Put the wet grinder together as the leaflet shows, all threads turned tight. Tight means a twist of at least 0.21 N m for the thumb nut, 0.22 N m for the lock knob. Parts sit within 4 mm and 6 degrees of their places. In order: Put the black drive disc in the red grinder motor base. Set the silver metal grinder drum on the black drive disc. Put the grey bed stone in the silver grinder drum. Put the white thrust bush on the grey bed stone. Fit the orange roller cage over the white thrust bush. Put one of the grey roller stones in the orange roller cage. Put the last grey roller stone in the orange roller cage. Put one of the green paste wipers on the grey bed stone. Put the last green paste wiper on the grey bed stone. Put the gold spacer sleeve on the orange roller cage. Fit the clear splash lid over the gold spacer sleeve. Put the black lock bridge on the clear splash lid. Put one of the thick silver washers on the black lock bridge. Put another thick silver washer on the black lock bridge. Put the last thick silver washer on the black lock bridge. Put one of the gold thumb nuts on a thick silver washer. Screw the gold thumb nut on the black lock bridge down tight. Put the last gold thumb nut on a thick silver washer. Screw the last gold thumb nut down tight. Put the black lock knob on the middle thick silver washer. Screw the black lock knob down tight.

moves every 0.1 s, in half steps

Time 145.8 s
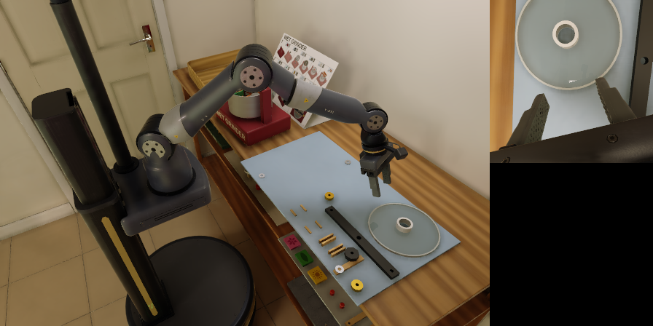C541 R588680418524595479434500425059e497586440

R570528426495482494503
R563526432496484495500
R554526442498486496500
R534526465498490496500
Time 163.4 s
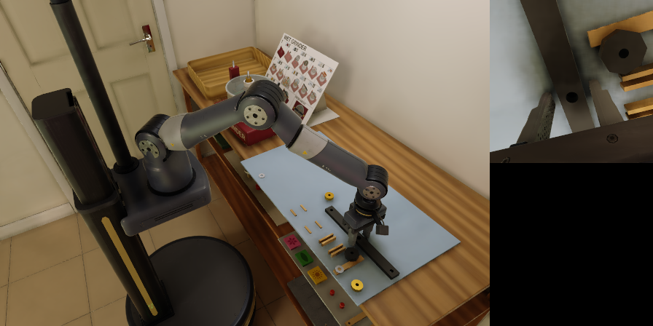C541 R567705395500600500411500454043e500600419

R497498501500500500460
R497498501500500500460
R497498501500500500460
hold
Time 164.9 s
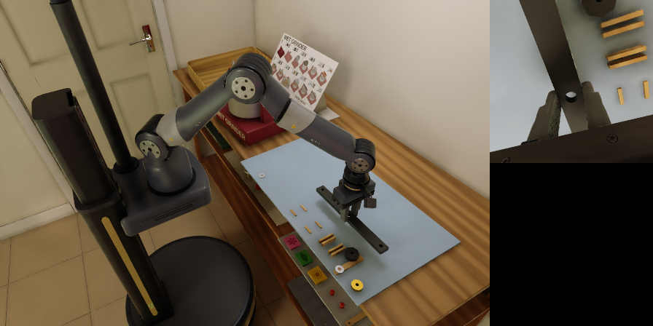C541 R559691409500600500411500454028e493584428

R453454587
R452452588
R452452588
R455452588502498501500
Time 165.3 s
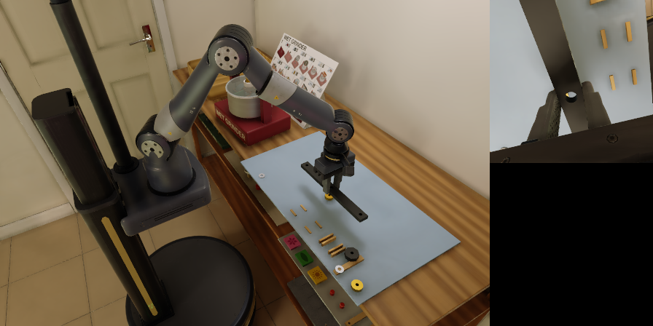C541 R549682429500600500411500454028e483571438

R455452588
R453452587
R452452588
R455452588
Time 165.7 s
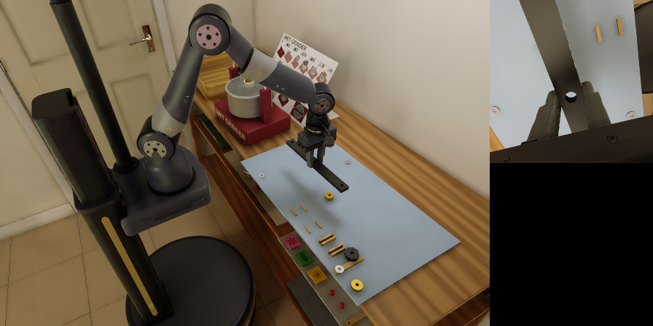C541 R539671448500600500412500453028e471562448

R456454586
R454454585500498500500
R454454585
R455452588
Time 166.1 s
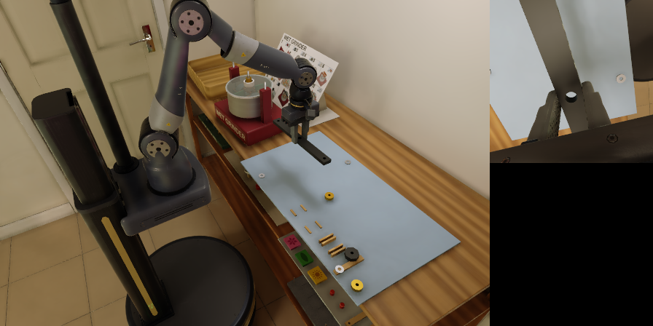C541 R529661467500600499412500452028e460556454

R456454586
R453454587502498501500
R454454585
R455452588
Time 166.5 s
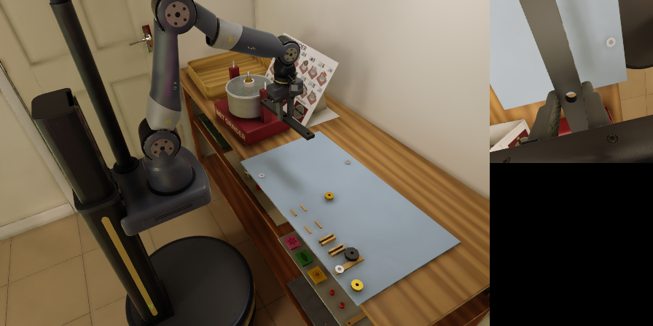C541 R519652485500600499413500451028e450553458

R456452589
R456456589
R457460592
R459466593502498501500
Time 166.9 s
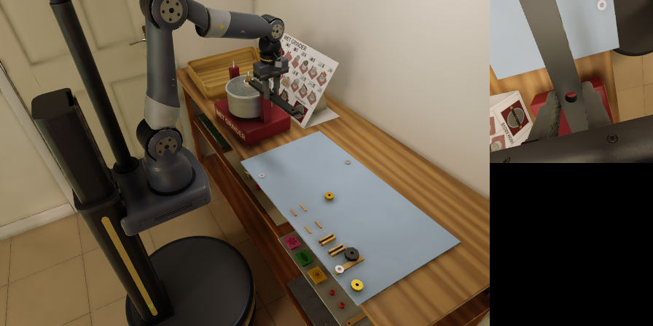C541 R509642505500600499413500451028e444552462

R460470594
R461474597
R464478596
R466484600
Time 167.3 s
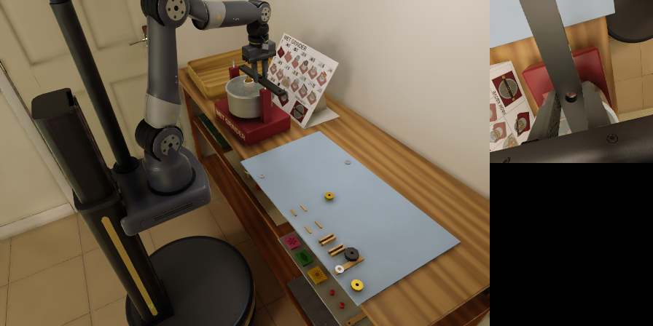C541 R501637527500600499413499451028e444553469

R467488601
R469492602501498498500
R471496599
R474498591502498501500
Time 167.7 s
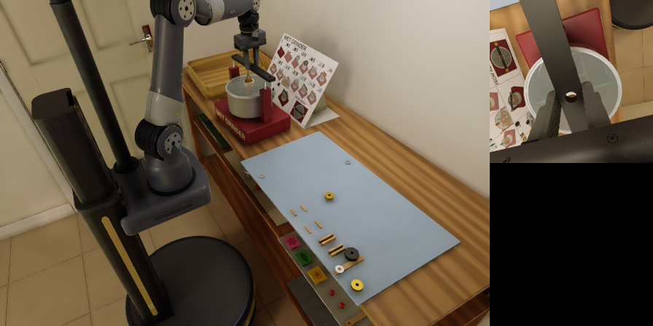C541 R494635549500600499413500450028e447558481

R478500579
R485510550
R490518525
R498512506
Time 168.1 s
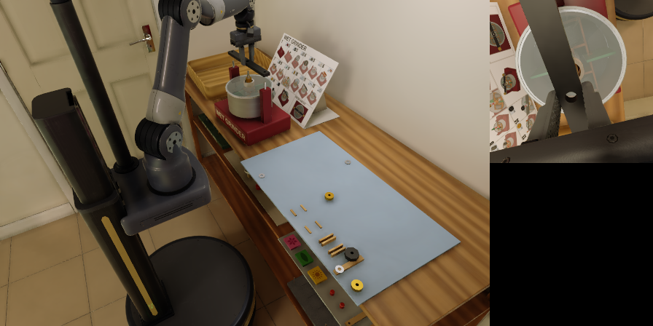C541 R490637562500600500414499449028e448562490

hold
R499498497
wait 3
R501498496
R500498493
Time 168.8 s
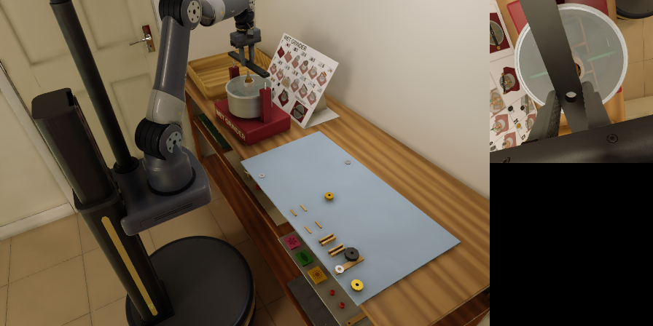C541 R490638562499600500414499449028e448562490

hold
R501496496
hold
hold
R499510497
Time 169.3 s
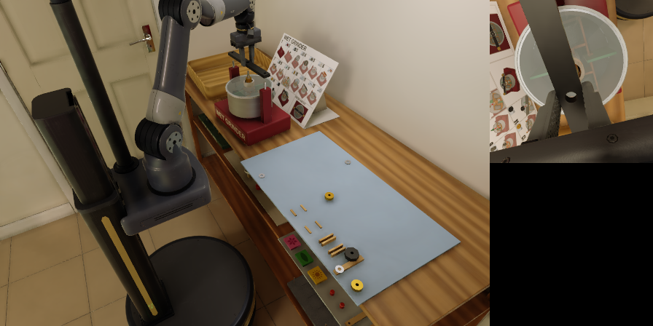C541 R490638562499600500414499449028e448562490

R499522497
R499524497
R499522497
R499520497
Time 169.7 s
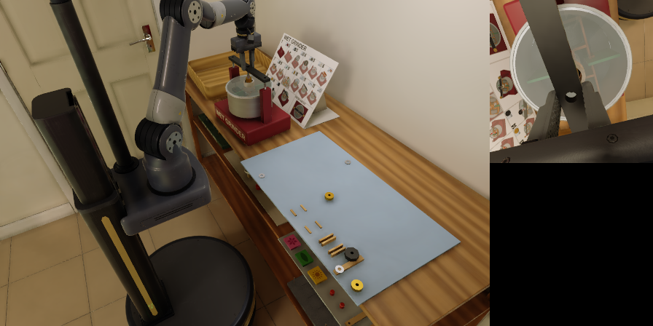C541 R490643561499600500414499449028e449563491

R499520497
R499524497
R499528497
R499524497
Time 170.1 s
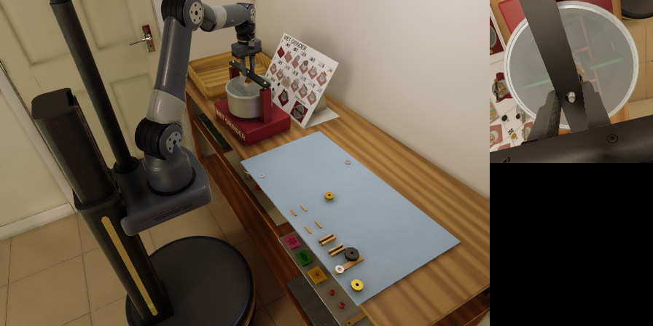C541 R490649561499600500414499449028e450564492

R499516497
R499506497
hold
hold
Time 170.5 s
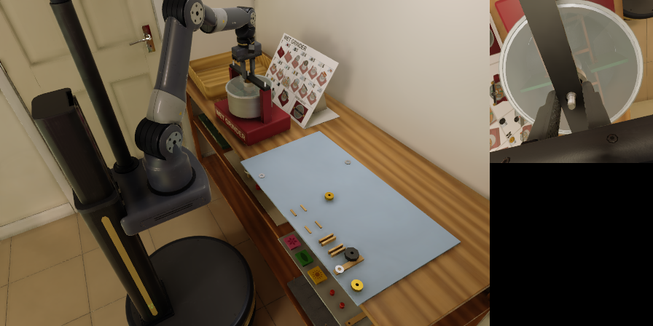C541 R490651561499600500414499449028e450564493

R499500497500500500512
hold
hold
hold
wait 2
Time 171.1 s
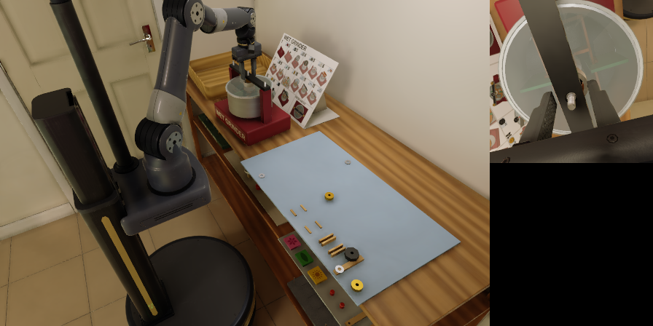C541 R490652561499600500414499449040e450564493

R499484497
R502468497
R516454484
R534450465500502500500
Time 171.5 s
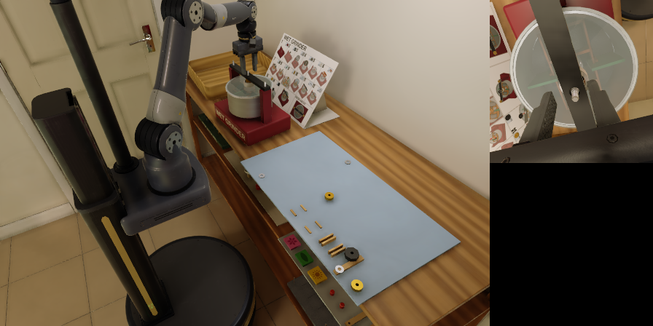C541 R493644559500600500414499450040e450563491

R556458446
R569472434500502500500
R578486428
R580494426500502500500
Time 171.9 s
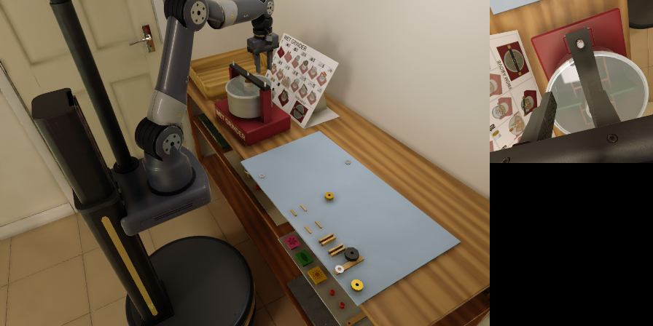C541 R508639546499600500413499451040e454561484

R580506426
R576518428498502499500
R574532430
R571542432500502500500
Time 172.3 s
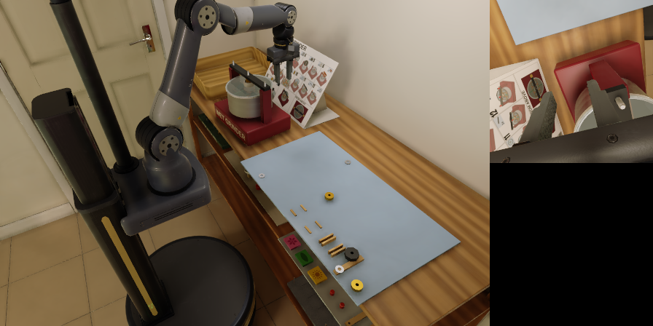C541 R525645531499600500412499452040e461563480

R569548434
R567552437501502498500
R566556439
R566558439498502499500
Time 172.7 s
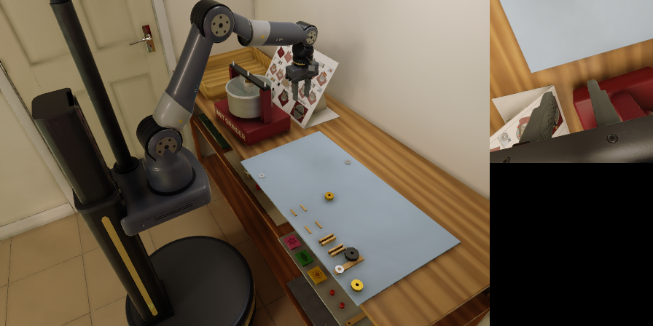C541 R540657517499600500412499453040e471567477

R566556439498504499500
R564556437
R566554439501502498500
R566556439501502498497
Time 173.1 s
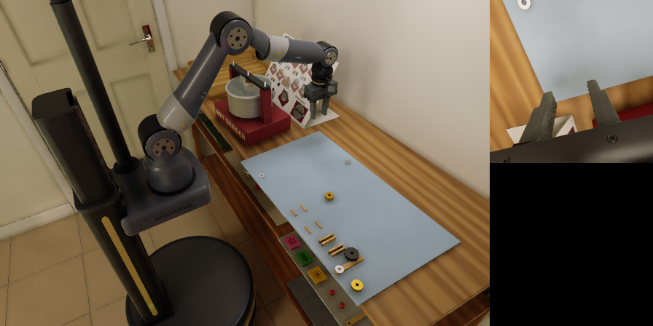C541 R555669504499600500411499455040e483575474

R566556439
R564556437
R563556439498502499500
R563554439
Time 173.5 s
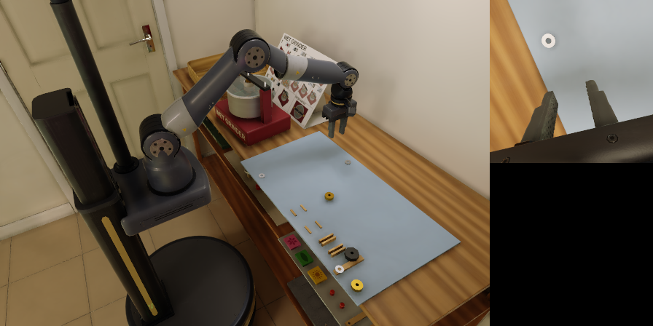C541 R569682491499600500410499456037e494587469

R560552444501502498500
R550546452501502498500
R532538471
R515530486
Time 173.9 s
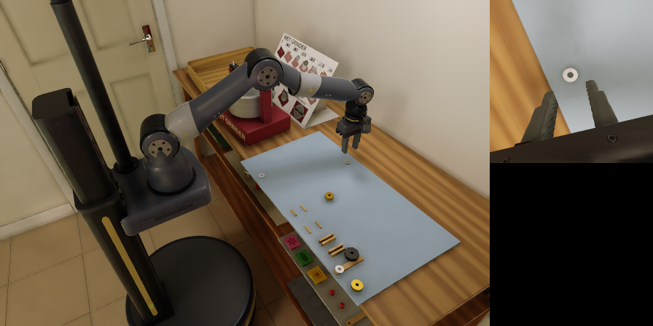C541 R579692483499600500410500457037e503599465

R503516495
hold
R497498501
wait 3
R497498501
hold
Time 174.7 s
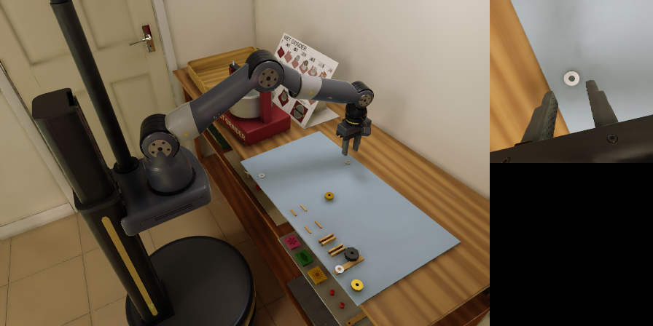C541 R579693483500600500410500457037e504600465

hold
R497500501
hold
hold
R500508500
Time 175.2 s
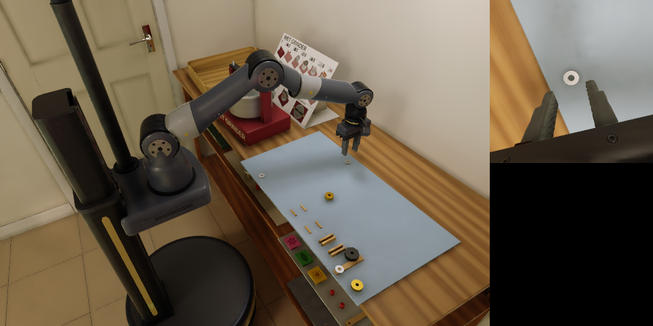C541 R579693483500600500410500457037e504600465

R498518499
R498532499
R498538499
R498536499
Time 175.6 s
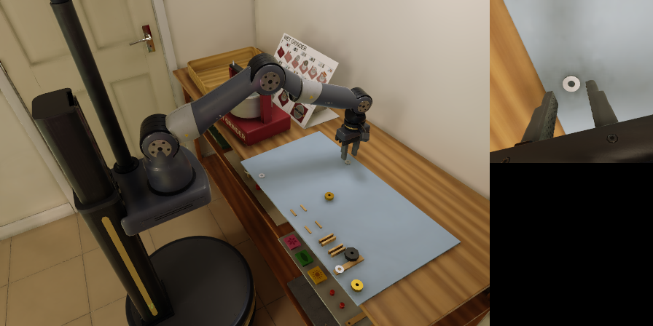C541 R579700483500600500410500457037e505603466

R498528499
R500520500
R498516499
R497510501
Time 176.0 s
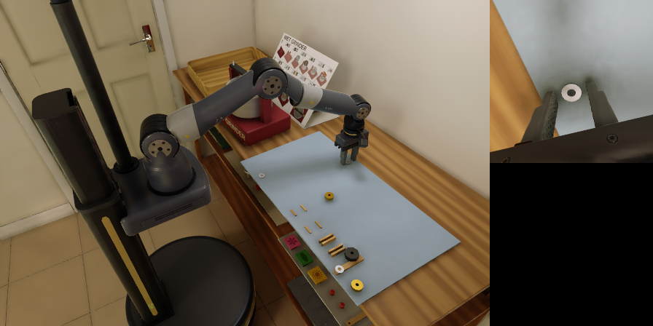C541 R579705483500600500410500457037e506606466

hold
R500500500500500500463
hold
hold
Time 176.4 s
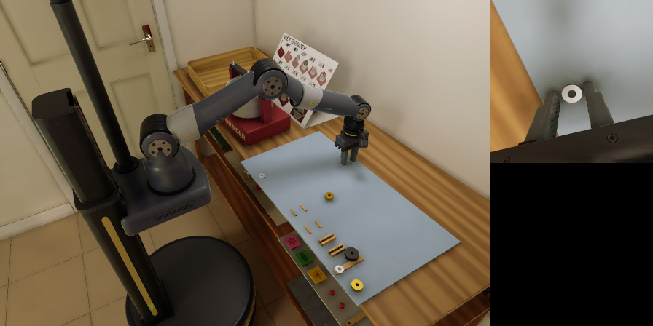C541 R579706483500600500410500457027e507607466

hold
hold
hold
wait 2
R498484499
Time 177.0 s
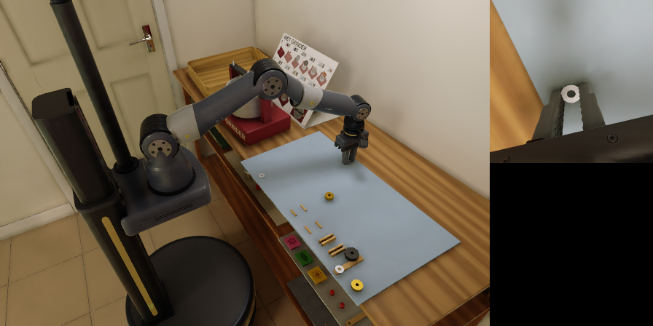C541 R579705483500600500410500457020e507607466

R493466503
R479450520
R463444540
R449442557
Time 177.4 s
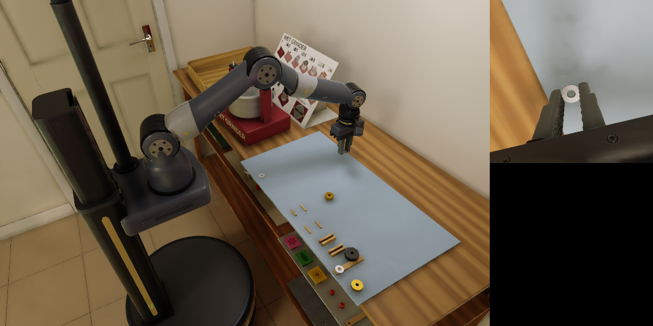C541 R574695489500600500410500457020e502599468

R439442568500498500500
R436442573
R437442571
R435442570501498503500
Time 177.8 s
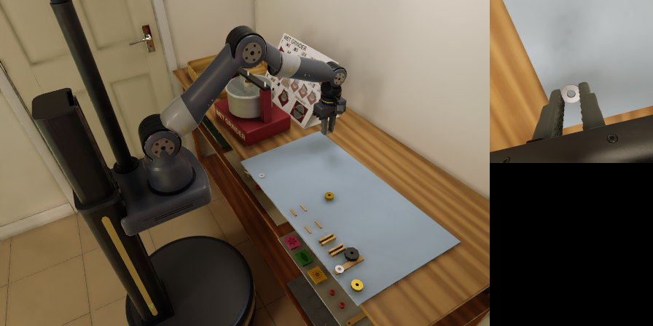C541 R560682504500600500410500456020e492586475

R435442570
R435444570500498500500
R437442571
R437442571502498501500
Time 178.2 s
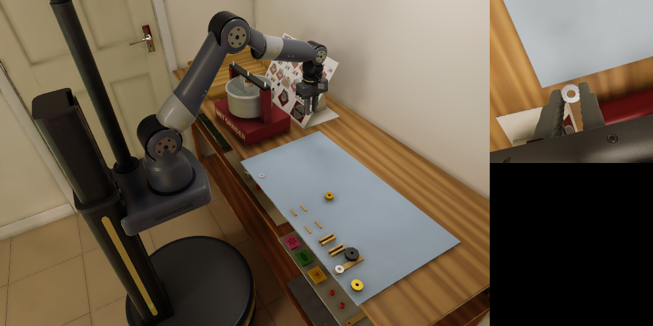C541 R546670520500600500411500455020e481577480

R437444571
R437442571500498500500
R434440571500498500500
R435442570
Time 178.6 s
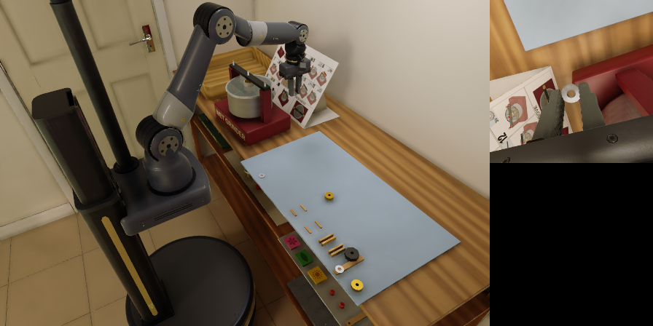C541 R532658536500600500411500454020e471571485

R437444568502498501500
R437444571
R434442571500498500500
R433446570500498500500
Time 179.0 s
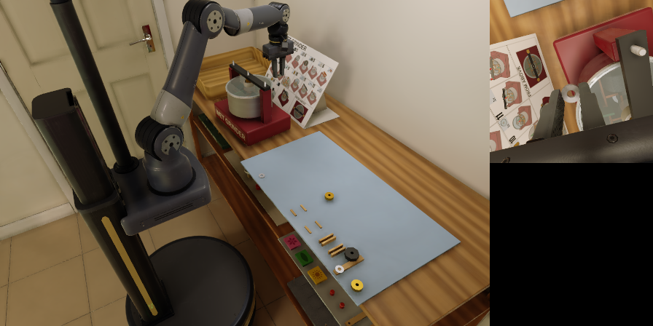C541 R518646552500600500412500452020e463569490

R431452569
R428458570502498501500
R423464571
R421470567500498500500
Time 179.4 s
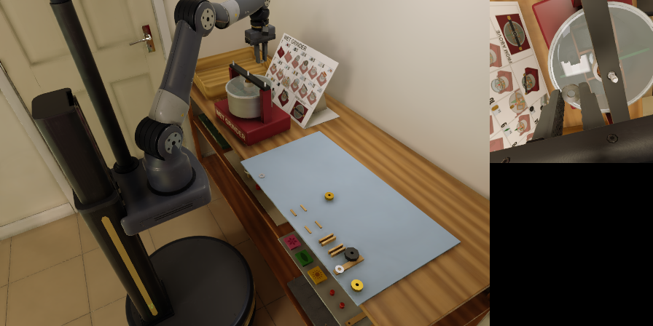C541 R502637568500600500413500451020e457570496

R418476567500498500500
R414482565
R414488562502498501500
R417492557
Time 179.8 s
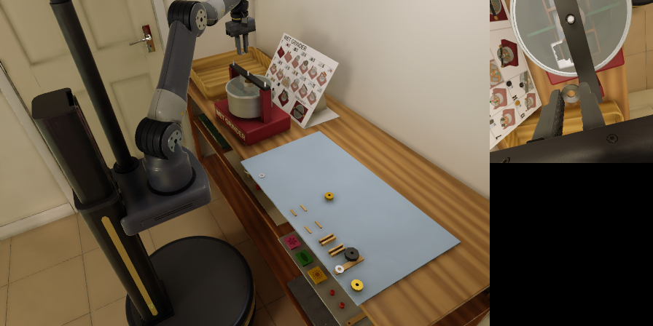C541 R483634582500600500413500450020e450572504

R429498548500498500500
R451510532
R477518513
R492514502
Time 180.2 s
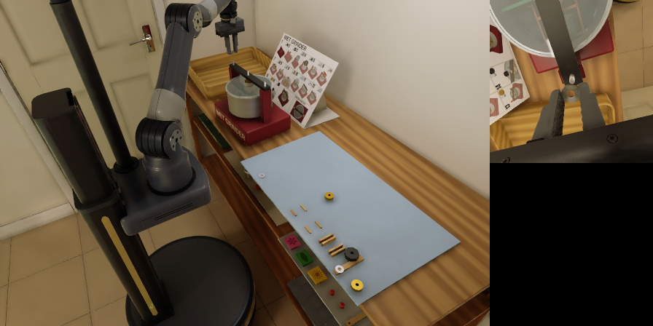C541 R474637589500600499414500449020e446575509

hold
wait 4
R502498497
hold
hold
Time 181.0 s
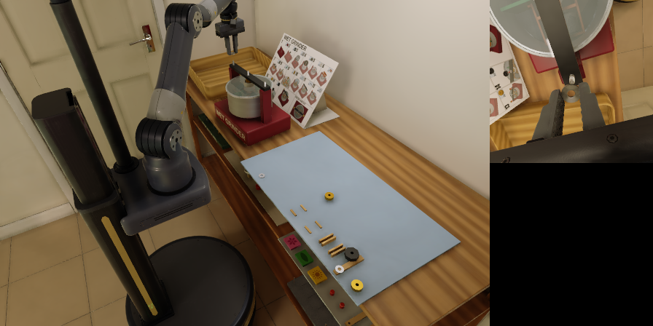C541 R474637589500600500414500449020e446575509

hold
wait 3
R498508496
R498520496
R498528496
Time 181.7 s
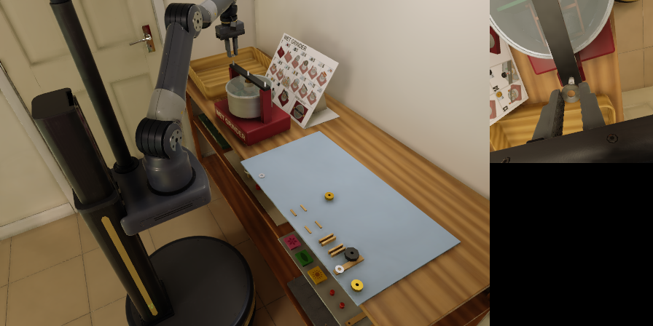C541 R474640588500600500414500449020e446575509

R498530499
R498524499
R499518497
R499518494
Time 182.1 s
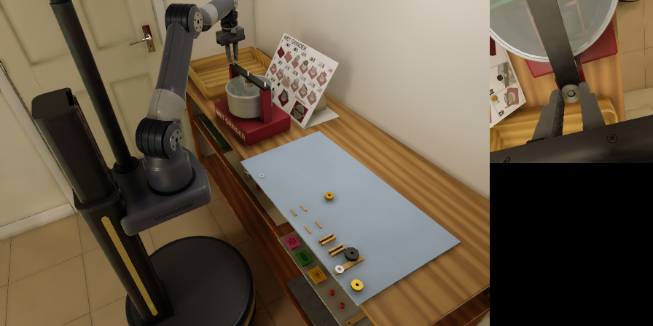C541 R474645588500600499414500449020e446576509

R499518497
R499516497
R499512497
R499506497
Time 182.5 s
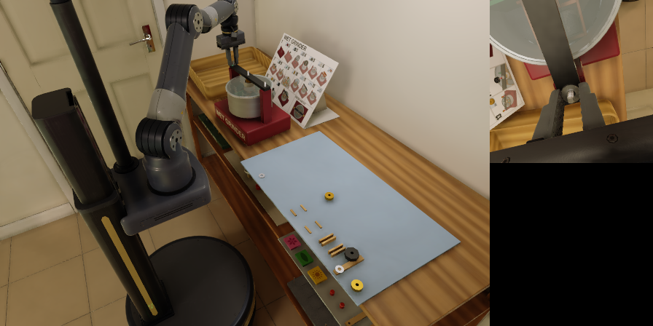C541 R474649588500600500414500449020e446576510

hold
hold
R499500497500500500512
hold
hold
